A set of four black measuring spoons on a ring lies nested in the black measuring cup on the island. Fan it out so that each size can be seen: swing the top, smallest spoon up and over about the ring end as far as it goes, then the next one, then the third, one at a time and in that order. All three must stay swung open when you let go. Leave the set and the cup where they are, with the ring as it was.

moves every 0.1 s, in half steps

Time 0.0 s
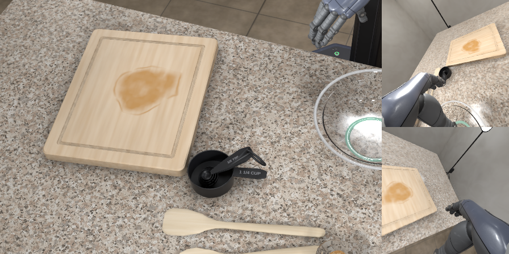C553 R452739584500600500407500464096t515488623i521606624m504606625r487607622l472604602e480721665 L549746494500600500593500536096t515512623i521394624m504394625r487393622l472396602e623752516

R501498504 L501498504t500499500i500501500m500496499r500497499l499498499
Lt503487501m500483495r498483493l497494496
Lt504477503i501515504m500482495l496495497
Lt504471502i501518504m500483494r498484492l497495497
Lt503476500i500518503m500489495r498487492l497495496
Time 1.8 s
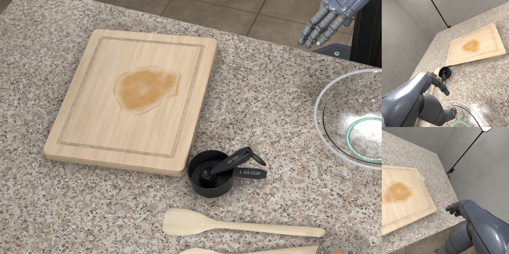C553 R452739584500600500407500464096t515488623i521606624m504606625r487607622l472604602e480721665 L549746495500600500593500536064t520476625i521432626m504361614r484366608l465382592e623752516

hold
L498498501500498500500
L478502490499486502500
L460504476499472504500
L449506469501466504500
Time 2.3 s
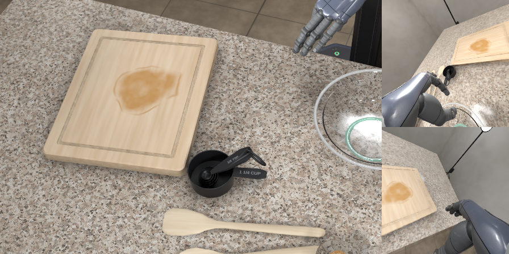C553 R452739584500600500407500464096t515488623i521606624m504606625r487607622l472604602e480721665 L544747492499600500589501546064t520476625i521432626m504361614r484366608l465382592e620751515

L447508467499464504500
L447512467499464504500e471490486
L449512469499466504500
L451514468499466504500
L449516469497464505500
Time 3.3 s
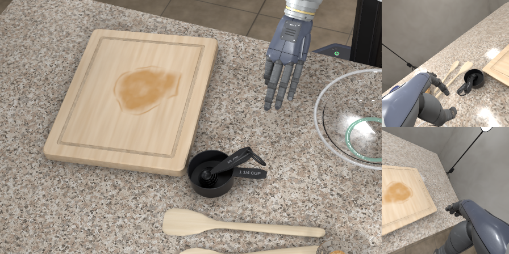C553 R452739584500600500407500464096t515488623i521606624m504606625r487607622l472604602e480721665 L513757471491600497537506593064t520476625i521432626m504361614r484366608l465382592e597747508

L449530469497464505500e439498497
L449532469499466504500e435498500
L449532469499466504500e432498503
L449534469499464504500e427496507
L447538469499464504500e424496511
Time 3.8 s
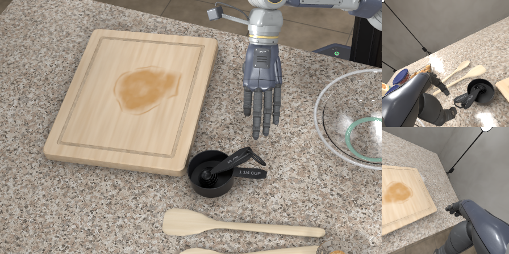C553 R452739584500600500407500464096t515488623i521606624m504606625r487607622l472604602e480721665 L499767461489599494504507600064t520476625i521432626m504361614r484366608l465382592e580746508

L447538469499466504500
L449540469499466504500
L449542469497466505500
L452542470497466505500
L460534476499472504500
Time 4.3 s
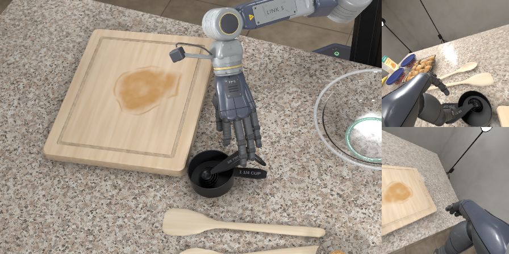C553 R452739584500600500407500464096t515488623i521606624m504606625r487607622l472604602e480721666 L484779452488599490472506596064t520476625i521432626m504361614r484366608l465382592e557744515

L470526484499480502500
L486512494499488502500
hold
L505498503
hold
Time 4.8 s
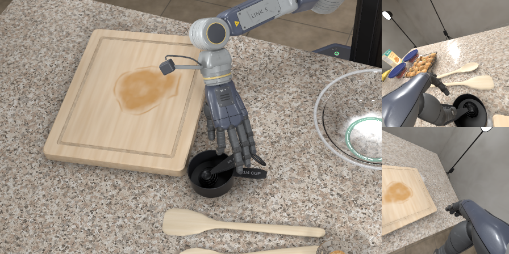C553 R452739584500600500407500464096t515488623i521606624m504606625r487607622l472604602e480721665 L481782449487599489465506593064t520476625i521432626m504361614r484366608l465382592e547741520

hold
hold
R501500504
L502496506
hold
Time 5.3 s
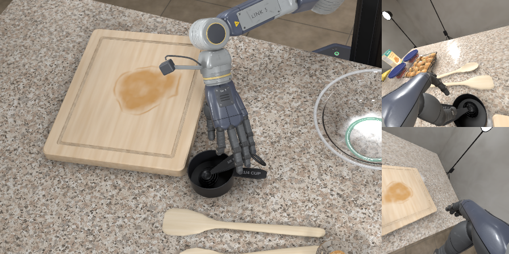C553 R452739584500600500407500464096t515488623i521606624m504606625r487607622l472604602e480721666 L481782450488599489465506593064t520476625i521432626m504361614r484366608l465382592e547741520

L504496505
hold
hold
R501504504e499506498 L503504503e492502502
R501516504e499520498 L501516504e493514504
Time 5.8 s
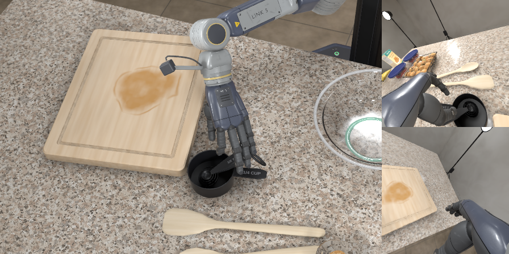C553 R452740584500600500407500464096t515488623i521606624m504606625r487607622l472604602e480721666 L481783450488599489465506593064t520476625i521432626m504361614r484366608l465382592e547741520

R501532504e499536498 L501530504e493530504
R501544502e499546498 L502542506e493540504
R501546502e500546500 L503546503e495540504
R503544503e500544500 L503544503e495540504
R503536503e499540498 L505534503e493540504
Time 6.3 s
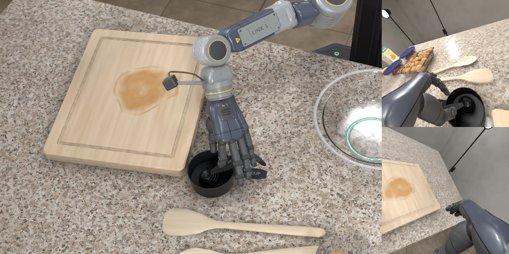C553 R452752584500600500407500464096t515488623i521606624m504606625r487607622l472604602e480733666 L481795450488599489465506593064t520476625i521432626m504361614r484366608l465382592e547752520

R501522504e501528496 L504520505e495530504
hold
hold
hold
R503500503
hold
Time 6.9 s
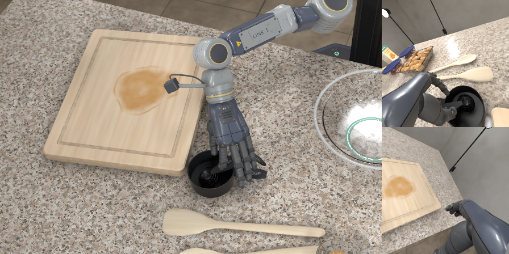C553 R452754584500600500407500464096t515488623i521606624m504606625r487607622l472604602e480736665 L481797450487599489465506593064t520476625i521432626m504361614r484366608l465382592e548756520

L501504504l499498498
L503514503499500498500
L503524503
L503532503499500498500
L503532503
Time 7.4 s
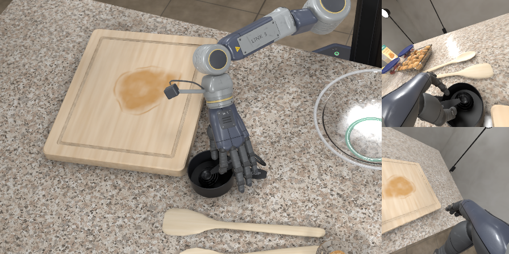C553 R452754584500600500407500464096t515488623i521606624m504606625r487607622l472604602e480736665 L481802450489599489465507593064t520476625i521432626m504361614r484366608l464380590e547758521

L504524505499500498500
L504516505
hold
L503498503
hold
hold
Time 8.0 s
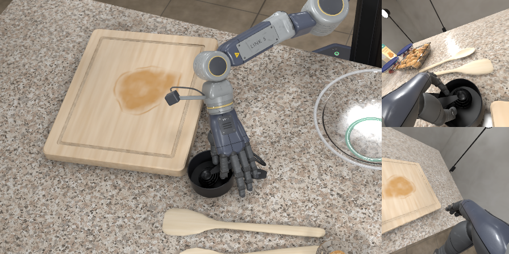C553 R452754584500600500407500464096t515488623i521606624m504606625r487607622l472604602e480736665 L481806450490599488465507593064t520476625i521432626m504361614r484366608l464380590e546760522

hold
L501496504501498502500
L501494504
hold
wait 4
L506498505
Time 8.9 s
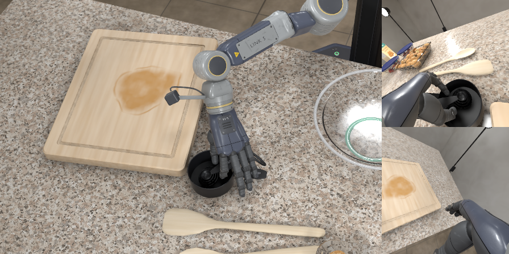C553 R452754584500600500407500464096t515488623i521606624m504606625r487607622l472604602e480736665 L481806450489599489464507593064t520476625i521432626m504361614r484366608l464380590e546759522

hold
hold
hold
L501496504502498499500
hold
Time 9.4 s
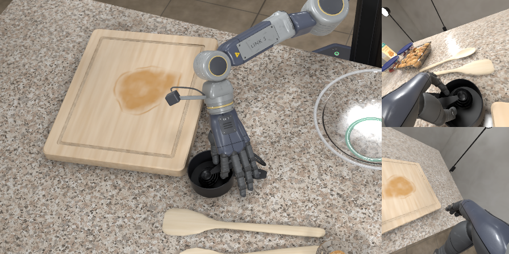C553 R452754584500600500407500464096t515488623i521606624m504606625r487607622l472604602e480736665 L482806450489599489464506593064t520476625i521432626m504361614r484366608l464380590e545759522

hold
hold
hold
Lt501491499i501503500
L503496503
Lt500491499i500503500
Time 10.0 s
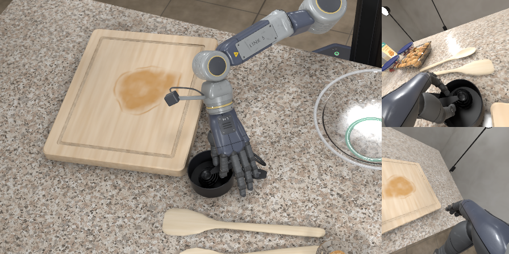C553 R452754584500600500407500464096t515488623i521606624m504606625r487607622l472604602e480736665 L481806450489599490463506593056t521468624i522434626m504361614r484366608l464380590e545759522

Lt500496500i500503500
Li500503500
Li500503500
Lt500498500i499503500
hold
Lt499499500i499503500
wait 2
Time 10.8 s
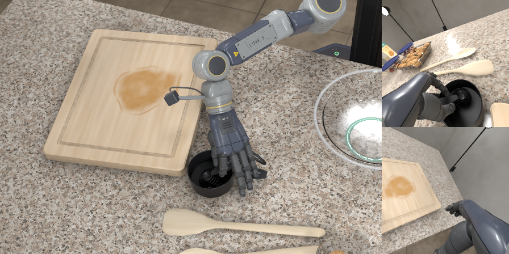C553 R452754584500600500407500464096t515488623i521606624m504606625r487607622l472604602e480736665 L481805450489599490463506593053t521467625i521436627m504361614r484366608l464380590e545758522

L501492504499500502500
L499486504499500504500
L495480504500500506500
L490478503500498508500
L487478504501494510500
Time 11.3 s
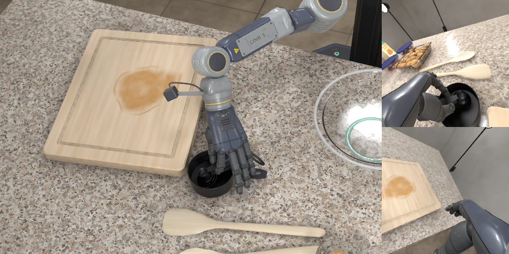C553 R452754584500600500407500464096t515488623i521606624m504606625r487607622l472604602e480736665 L479802449484598489462504592053t520467625i521437627m504361614r484366608l464380590e545757522

L487480504501494512500
L493480504502496508500
L499482504501498504500
hold
hold
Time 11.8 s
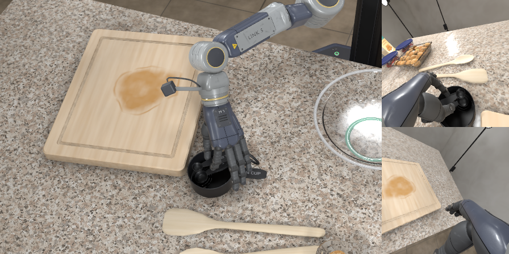C553 R452754584500600500407500464096t515488623i521606624m504606625r487607622l472604602e480736665 L477798450479597490459501591053t520467625i521437627m504361614r484366608l464380590e543754523

hold
hold
L504488505499500498500
L506476507499502496500
L510468507498504499500
L515466508498504499500
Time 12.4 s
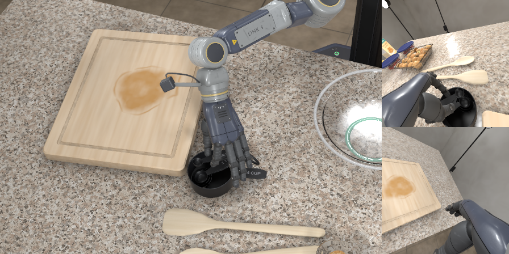C553 R452754584500600500407500464096t515488623i521606624m504606625r487607622l472604602e480736665 L478794450481598489461502592053t520467625i521437627m504361614r484366608l464380590e545754522

L518464511498504499500
L521460515496504501500
L527462515496502501500
L532466516e536498479
L536468517498498501500
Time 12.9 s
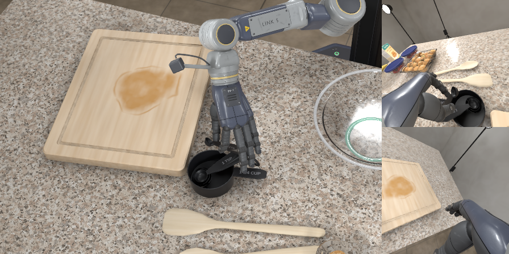C553 R452754584500600500407500464096t515488623i521606624m504606625r487607622l472604602e480736665 L484785453481597487463505593053t520467625i521437627m504361614r484366608l464380590e555755515

L539472518496496501500
L539480518495498510500
L540488517493500519500
L540494516489500526500
L534498515489500532500
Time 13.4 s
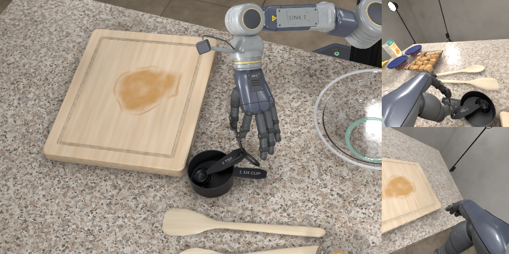C553 R452754584500600500407500464096t515488623i521606624m504606625r487607622l472604602e480736665 L494780456469593480460507592053t520467625i521437627m504361614r484366608l464380590e571762510

L529500514487500535500e568552499
L529504514487500533500e566552506
L529506514487500533500e562556513
L527508513487500535500e558560521
L524508512485500535500e553562526
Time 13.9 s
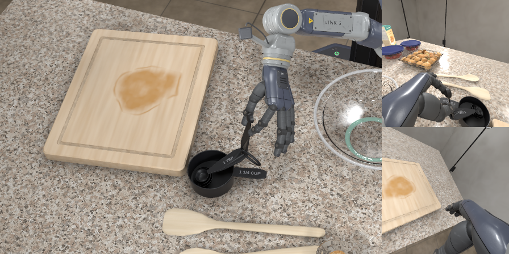C553 R452754584500600500407500464096t515488623i521606624m504606625r487607622l472604602e480736665 L500781459441575469459505591053t520467625i521437627m504361614r484366608l464380590e590778513

L522510510487500533500e547560532
L517508510488500531500e537552533
L512506507490500524500
L506504507494500514500
L501500504
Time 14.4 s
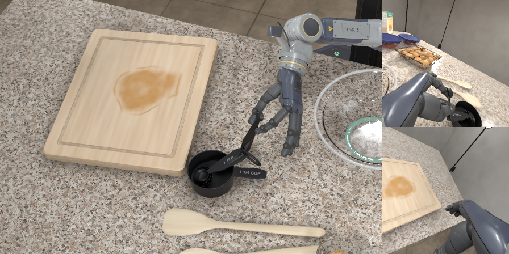C553 R452754584500600500407500464096t515488623i521606624m504606625r487607622l472604602e480736665 L503783461425555463458503590053t520467625i521437627m504361614r484366608l464380590e599790520

hold
hold
hold
hold
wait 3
L500500500499500504500
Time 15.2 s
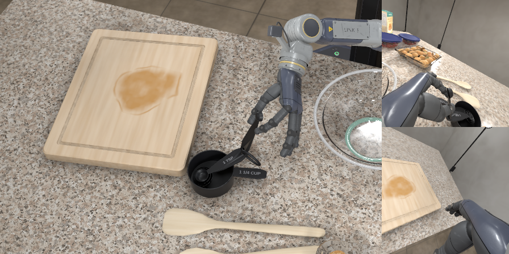C553 R452754584500600500407500464096t515488623i521606624m504606625r487607622l472604602e480736665 L503783461425554463457503590053t520467625i521437627m504361614r484366608l464380590e599790520

L498502501496500507500
hold
L501500504499502502500
L501498504
hold
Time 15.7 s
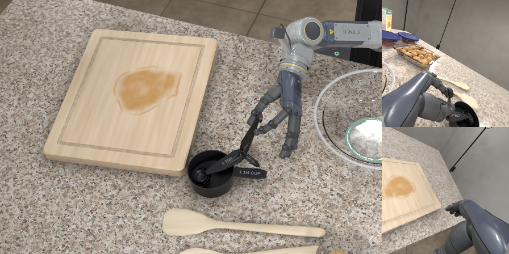C553 R452754584500600500407500464096t515488623i521606624m504606625r487607622l472604602e480736665 L503784460423551462458503591053t520467625i521437627m504361614r484366608l464380590e600792522

hold
hold
Lt500506500i500497500
hold
Lt500506500
Lt499507500i500497500
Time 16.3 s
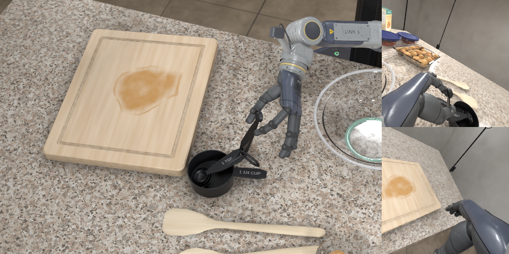C553 R452754584500600500407500464096t515488623i521606624m504606625r487607622l472604602e480736665 L503784460423551462458503591060t520473625i521434627m504361614r484366608l464380590e600792522

Lt499504500i500497500
Lt500502500i500497500
Lt500499500i500497500
hold
hold
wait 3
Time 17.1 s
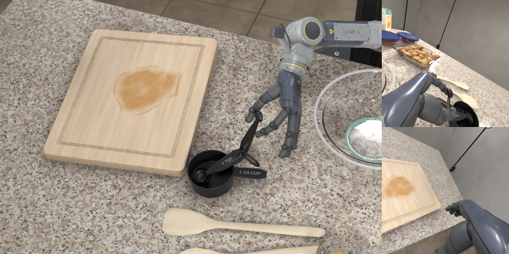C553 R452754584500600500407500464096t515488623i521606624m504606625r487607622l472604602e480736665 L503784460423551462458503591065t519476625i521430627m504361614r484366608l464380590e600792522

L491492498507498488500i500501499
L481488493511498474500
L477486492513498467500i500501499e450434456
L477488492513498467500e447432461
L477488494516500468500
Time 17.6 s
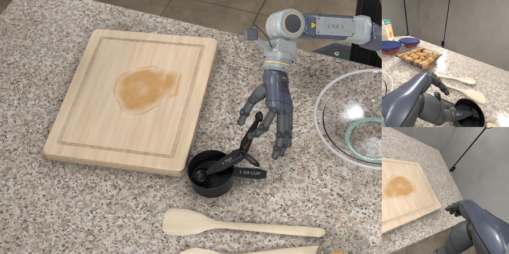C553 R452754584500600500407500464096t515488623i521606624m504606625r487607622l472604602e480736665 L498782458439572468458504590064t519476625i521431625m504361614r484366608l464380590e590780513

L477490494516500468500
L477490494514500469500
L475494493514500469500
L474496491516498468500
L473498491516498468500
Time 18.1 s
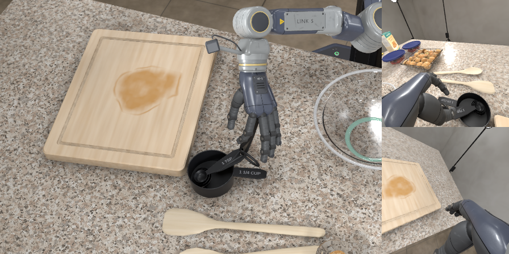C553 R452754584500600500407500464096t515488623i521606624m504606625r487607622l472604602e480736665 L492782456464591481458502591064t519476625i521431625m504361614r484366608l464380590e572765510

L471502492514500469500
L468506489513500471500
L460522484509500481500
L453538482504500491500
L460552484
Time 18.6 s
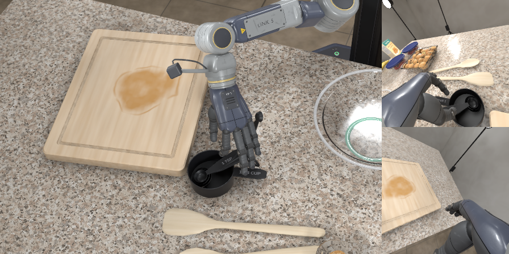C553 R452754584500600500407500464096t515488623i521606624m504606625r487607622l472604602e480736665 L482787452481598490459501591064t519475625i521431625m504361614r484366608l464380590e550753518

L469558488
L483558492
L493552498497500503500
L501546502
L505538503
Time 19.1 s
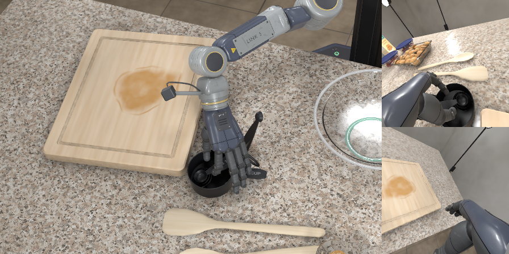C553 R452754584500600500407500464096t515488623i521606624m504606625r487607622l472604602e480736665 L477803450480597489459502591064t519475625i521431625m504361614r484366608l464380590e543757524

L506526505
L508518506499500498500
L506508505
hold
hold
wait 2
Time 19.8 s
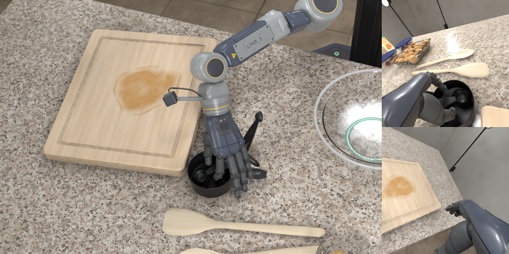C553 R452754584500600500407500464096t515488623i521606624m504606625r487607622l472604602e480736665 L477807450481598489459503591064t519475625i521431625m504361614r484366608l464380590e543759524

hold
L504496507
hold
L506498505
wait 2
Lt499507500i500504501
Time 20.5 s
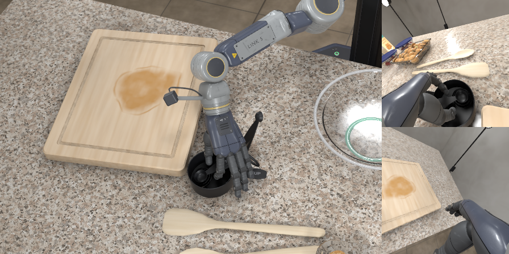C553 R452754584500600500407500464096t515488623i521606624m504606625r487607622l472604602e480736665 L478807450481598489459503591064t519475625i521431625m504361614r484366608l464380590e544760523

Lt501490499i501504500
Li501504500
Li500504500
Li500504500
Li500504500
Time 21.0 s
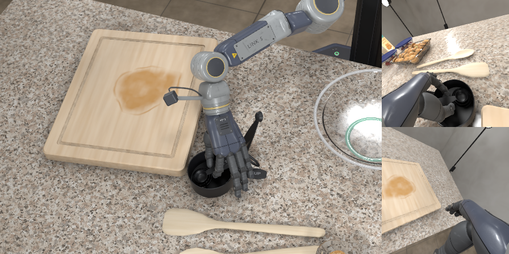C553 R452754584500600500407500464096t515488623i521606624m504606625r487607622l472604602e480736665 L478807450481598489459503591053t520467624i521437626m504361614r484366608l464380590e544760524

Lt500497500
Lt500496499i499504500
hold
Lt500497499i499505499
Lt500498500
hold
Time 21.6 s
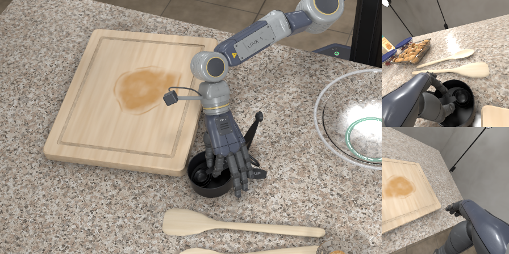C553 R452754584500600500407500464096t515488623i521606624m504606625r487607622l472604602e480736665 L478807450481598489459503591052t520467625i521438627m504361614r484366608l464380590e544760523

hold
L501492504
L501486502
L499478502501500502500
L501474504
L501470504
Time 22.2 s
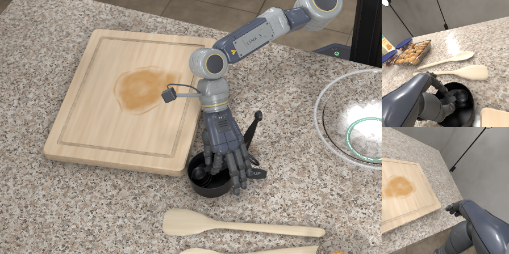C553 R452754584500600500407500464096t515488623i521606624m504606625r487607622l472604602e480736665 L477803450481597489459502591052t520467625i521439626m504361614r484366608l464380590e543757524

L503472503
L504478505502500499500
L504482505
L504488505
hold
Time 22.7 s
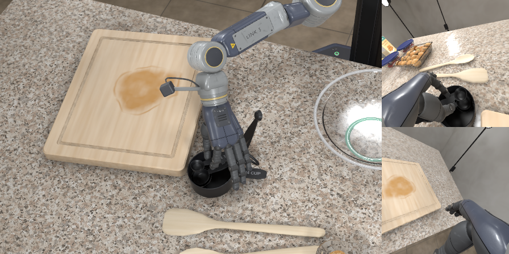C553 R452754584500600500407500464096t515488623i521606624m504606625r487607622l472604602e480736665 L477798450481598490459501591052t520467625i521439626m504361614r484366608l464380590e542754524

hold
hold
hold
L506488505
L508478506499500498500
L510472507
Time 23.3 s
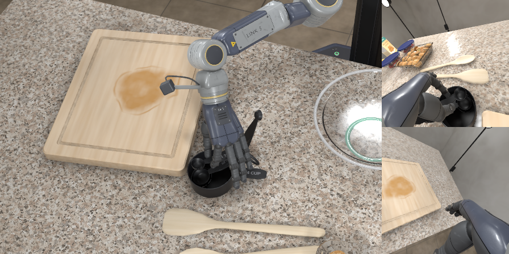C553 R452754584500600500407500464096t515488623i521606624m504606625r487607622l472604602e480736665 L477796450481598490459502591052t520467625i521439626m504361614r484366608l464380590e542754524

L513468509498500499500e513488488
L517466510498498501500
L520464513498498501500
L525466516498500501500
L530468516498500501500
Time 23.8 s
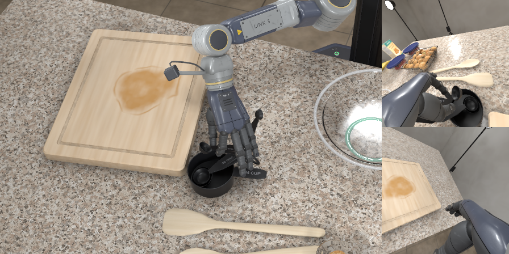C553 R452754584500600500407500464096t515488623i521606624m504606625r487607622l472604602e480736665 L482788452482598488458504591052t520467625i521439626m504361614r484366608l464380590e550753518

L534470515497498503500
L534474517496498507500
L534482517492500517500
L534490515489500526500
L532494516488500531500
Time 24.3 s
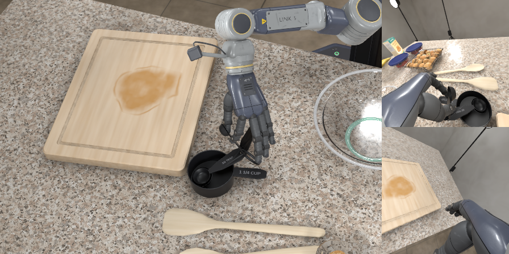C553 R452754584500600500407500464096t515488623i521606624m504606625r487607622l472604602e480736665 L490782455470594481457504590052t520467625i521439626m504361614r484366608l464380590e566760511

L527496515486500531500
L527498515486500531500e564548498
L525500516486500531500e561546503
L525502514486500531500e557548509
L522504510487500533500
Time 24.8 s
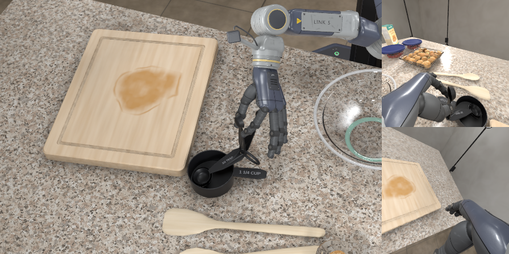C553 R452754584500600500407500464096t515488623i521606624m504606625r487607622l472604602e480736665 L496782458444577469455503589052t520467625i521439626m504361614r484366608l464380590e584774511

L520506511487500533500
L517506510486500531500
L515506508487500527500
L512504507490502524500e529536523
L508502506494502514500
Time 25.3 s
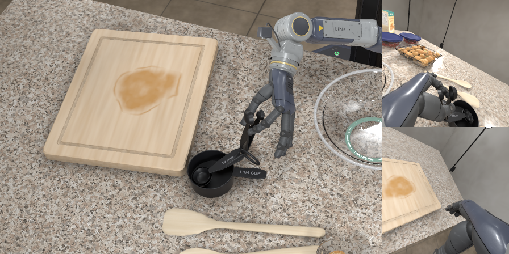C553 R452754584500600500407500464096t515488623i521606624m504606625r487607622l472604602e480736665 L500783460426555462455501589052t520467625i521439626m504361614r484366608l464380590e596788518

L504500505497500505500
hold
hold
L501496502
hold
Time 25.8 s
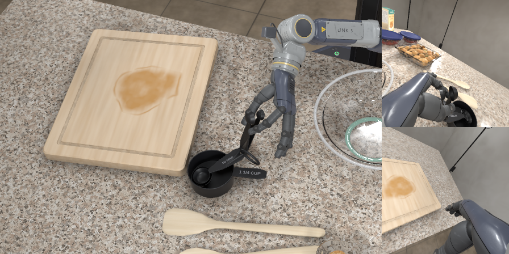C553 R452754584500600500407500464096t515488623i521606624m504606625r487607622l472604602e480736665 L500783460425553461455501589052t520467625i521439626m504361614r484366608l464380590e596789519

L500496500
hold
hold
hold
L501500502497500505500
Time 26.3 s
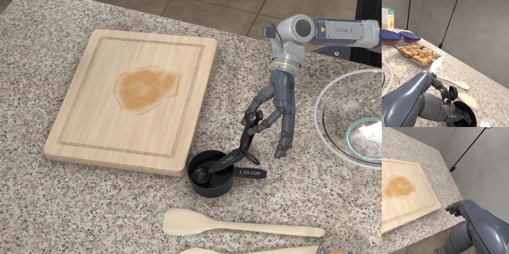C553 R452754584500600500407500464096t515488623i521606624m504606625r487607622l472604602e480736665 L500783460425553461455501589052t520467625i521439626m504361614r484366608l464380590e596788518

L501502502496500509500
L501502504498500507500
hold
hold
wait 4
L503498503
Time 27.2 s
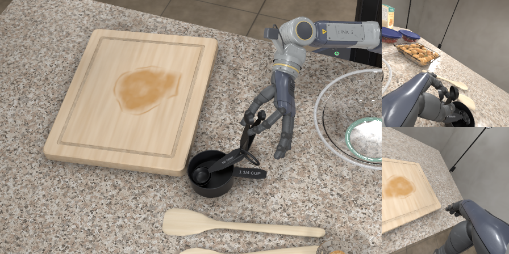C553 R452754584500600500407500464096t515488623i521606624m504606625r487607622l472604602e480736665 L499783460422549461455501589052t520467625i521439626m504361614r484366608l464380590e597790520

hold
hold
hold
L494494500502500493500
L486490496506500484500
L481490493508502479500
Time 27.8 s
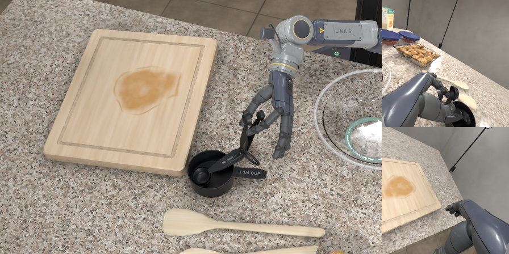C553 R452754584500600500407500464096t515488623i521606624m504606625r487607622l472604602e480736665 L498783459425554462455501589052t520467625i521439626m504361614r484366608l464380590e594787518

L479490492510502476500e463450471
L481490491510502476500e464450475
L483492492509504481500e467458480
L488496493506502484500
L491496496505500488500
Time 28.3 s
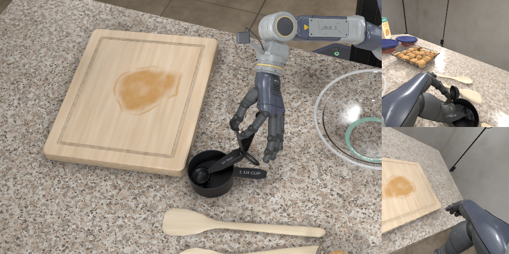C553 R452754584500600500407500464096t515488623i521606624m504606625r487607622l472604602e480736665 L493782456437571469458502591052t520467625i521439626m504361614r484366608l464380590e586776512

L496496499502500493500
hold
hold
L501498502
L499498502
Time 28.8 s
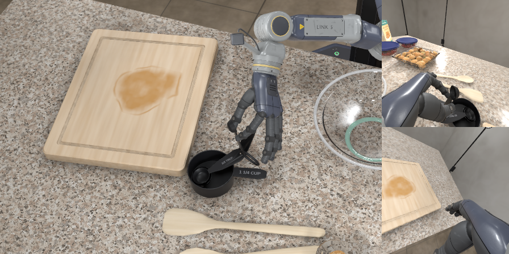C553 R452754584500600500407500464096t515488623i521606624m504606625r487607622l472604602e480736665 L493782456439573470458503591052t520467625i521439626m504361614r484366608l464380590e584775511

hold
hold
L501498502
hold
hold
L508498506498502507500
